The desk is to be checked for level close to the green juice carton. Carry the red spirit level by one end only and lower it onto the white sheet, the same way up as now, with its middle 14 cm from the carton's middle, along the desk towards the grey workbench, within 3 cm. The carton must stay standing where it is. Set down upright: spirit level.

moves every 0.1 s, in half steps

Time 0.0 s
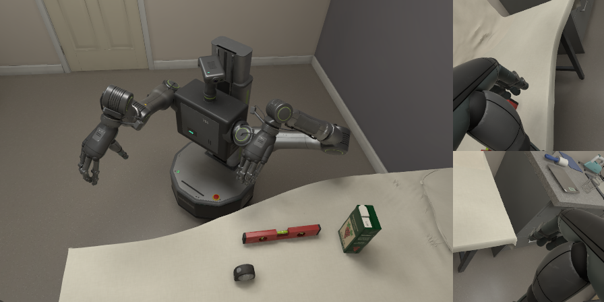C549 R408705407500600500440500420114t518487647i525624648m505625649r485625645l467623622e414713485 L532723426500600500560500580114t518513647i525376648m505376649r485375645l467377622e620713457

R500498503 L500498503
R500496503 L500494503e499500493
R500488503e503490500 L499488501e499492496
R499478504e501480499 L497476503e499478499
R500464506e501468499 L499464504e499468496
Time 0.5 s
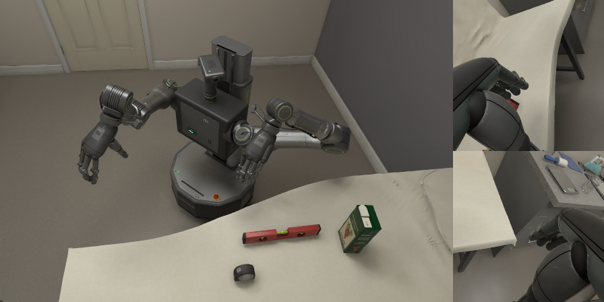C549 R408703407500600500440500420114t518487647i525624648m505625649r485625645l467623622e414712485 L532720426500600500560500580114t518513647i525376648m505376649r485375645l467377622e620712457

R499454504e503454500 L499452504e500456497
R500442503e506442503 L500442503e501438513
R500432503e510426507 L499430501e501418535
R499430504e508428506 L499430504e501420533
R500436506e506434503 L499434504e500432514
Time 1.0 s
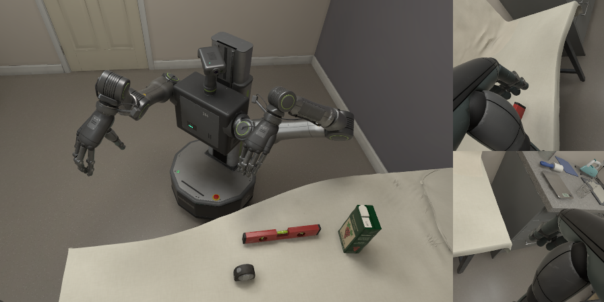C549 R408691407500600500440500420114t518487647i525624648m505625649r485625645l467623622e414700486 L532708426500600500560500580114t518513647i525376648m505376649r485375645l467377622e621698462

R499442504e503442500 L497440503e499444499
R500444503e503444500 L499442501e499448493
R500446503e501446499 L499444501e499452487
R500442506e503444500 L499442504e499450490
R500442503e503442500 L499442504e499448493
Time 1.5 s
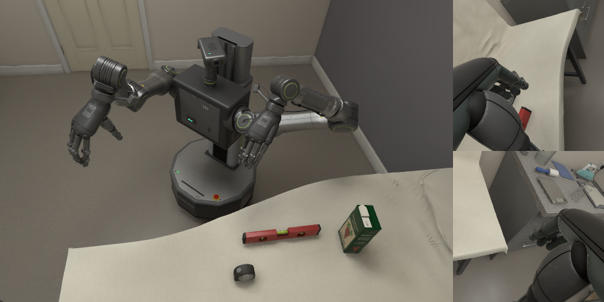C549 R408680407500600500440500420114t518487647i525624648m505625649r485625645l467623622e414688486 L532697426500600500560500580114t518513647i525376648m505376649r485375645l467377622e621686462

R500444503e503444500 L500442503e499450490
R500442503e503442500 L500442503e499446496
R500444506e501446499 L500444503e499452490
R499444504e503444500 L499442501e499446496
R499442504e503444500 L499442504e499446496
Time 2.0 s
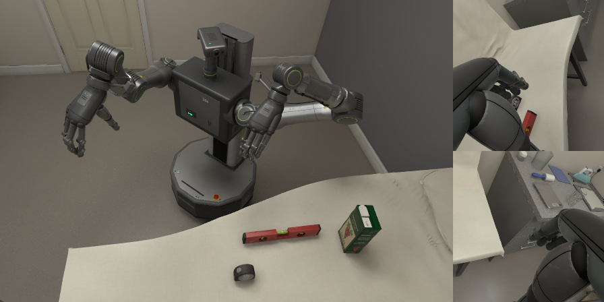C549 R408668407500600500440500420114t518487647i525624648m505625649r485625645l467623622e414677486 L532686426500600500560500580114t518513647i525376648m505376649r485375645l467377622e621675462

R499442504e503442500 L497442503e499446496
R500442506e503444500 L499442504e499450490
R501442504e503444500 L500442503e499448490
R500444503e503444500 L500442503e499450490
R500446503e503446500 L500444503e499450490
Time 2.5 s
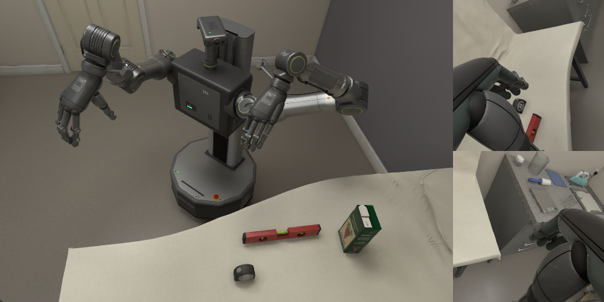C549 R408657407500600500440500420114t518487647i525624648m505625649r485625645l467623622e414665486 L532674426500600500560500580114t518513647i525376648m505376649r485375645l467377622e621664462

R499446504e503446500 L499444504e499452490
R500446506e503446500 L499444504e499450490
R500448506e500450497 L497448503e497458480
R500454506e497460494 L500454503e495478452
R500466503e497470494 L500466503e495488455
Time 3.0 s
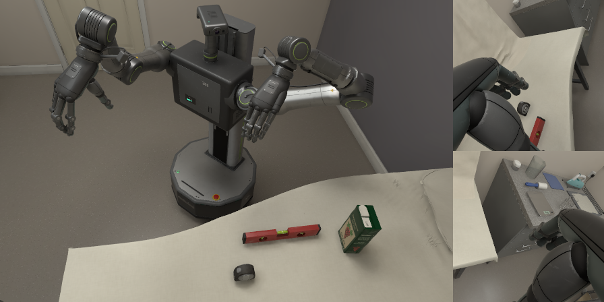C549 R408647407500600500440500420114t518487647i525624648m505625649r485625645l467623622e414655486 L532664426500600500560500580114t518513647i525376648m505376649r485375645l467377622e621654460

L499480501e496496467
hold
hold
L500494506
hold
